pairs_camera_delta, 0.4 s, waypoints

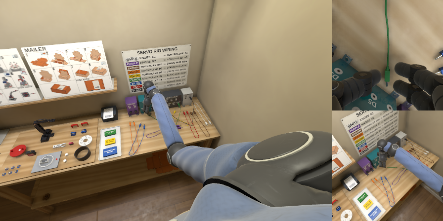R -128 3 1217, -3 65 76, -63 58 -52, 19, tips 0 -21 176, 15 20 178, -15 20 178. Base. Head -34 45. Camera 944, 0 -70 -71

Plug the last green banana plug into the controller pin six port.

position x=+3 y=+41 z=+40 rotation rx=-4.0 ry=-0.4 rz=-2.1 grip=+1 thumb thumb_x=+0 thumb_y=+0 thumb_z=+0 index index_x=+0 index_y=+0 index_z=+0 middle middle_x=+0 middle_y=+0 middle_z=+0 | base forward=+0 left=+0 turn_left=+0.0 | head pan=+0.1 tilt=+0.0
